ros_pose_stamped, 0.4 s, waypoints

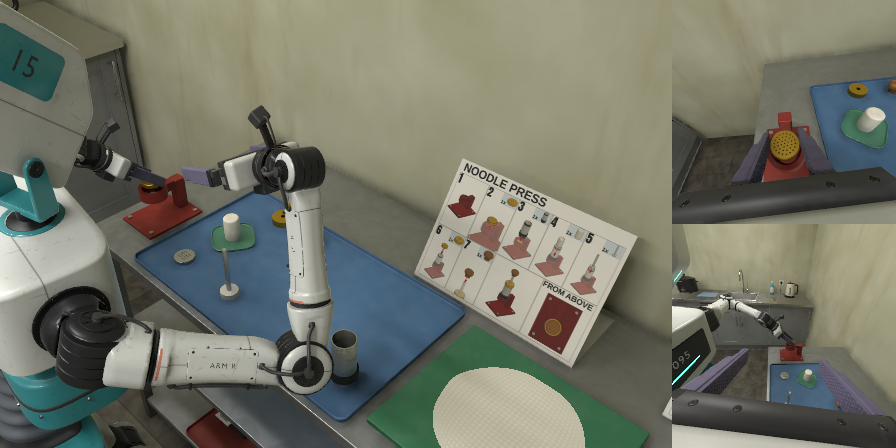R 394 -50 1245, 0 92 -40, 100 -2 -6, 128. L 455 460 931, 72 14 -68, 19 -98 0, 50. Base. Camera -94 -976 1880, 50 62 -60, 78 -63 0
right_pose: {position: {x: 0.3937, y: -0.0504, z: 1.2445}, orientation: {x: -0.608, y: -0.574, z: -0.375, w: 0.400}}
right_gripper: {position: 0.1280}
left_pose: {position: {x: 0.4554, y: 0.4599, z: 0.9307}, orientation: {x: -0.912, y: -0.088, z: -0.399, w: 0.039}}
left_gripper: {position: 0.0499}
base: {forward: 0.0000, left: 0.0000, turn_left: 0.000}

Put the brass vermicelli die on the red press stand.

right_pose: {position: {x: 0.3936, y: -0.0506, z: 1.2446}, orientation: {x: -0.608, y: -0.574, z: -0.375, w: 0.400}}
left_pose: {position: {x: 0.4555, y: 0.4598, z: 0.9217}, orientation: {x: -0.912, y: -0.088, z: -0.399, w: 0.039}}
left_gripper: {position: 0.0639}
base: {forward: -0.0001, left: 0.0000, turn_left: 0.000}
